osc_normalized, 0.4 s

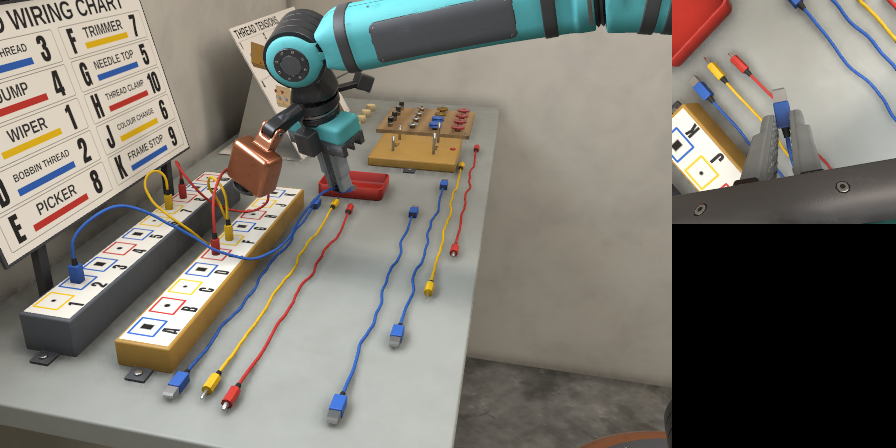R 648 -78 94, -15 -32 -94, -90 43 -1, 13. Base. Camera 359 843 455, 28 -87 -41, -95 -31 0

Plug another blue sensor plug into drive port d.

[0.084, 0.335, 0.209, 0.271, -0.286, -0.702, 1.00, 0.000, 0.000, 0.000]
